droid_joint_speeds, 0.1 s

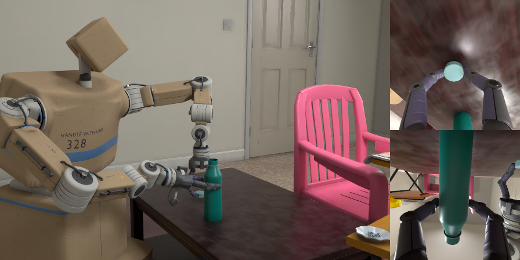R joints 78 7 -93 94 9 -34 -31, 503 169 508, 54 80 -26, -83 56 0, 52, tips 0 -37 146, 0 32 146. L joints 127 50 -122 123 -67 -3 14, 387 323 411, 0 0 -100, 83 56 0, 31, tips 0 22 146, 0 -26 146. Torso joints 50. Camera 1069 -1024 919, -46 87 -17, 89 46 0

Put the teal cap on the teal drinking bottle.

[-0.01, 0.00, 0.00, -0.01, 0.01, 0.01, 0.00, 0.71, 0.000, 0.000, 0.000, 0.000, 0.000, 0.000, 0.51, -0.05, 0.25, 0.16, -0.38, 0.58, 1.29, 0.87, 0.000, 0.000, 0.000, 0.000, 0.000, 0.000, 0.002]
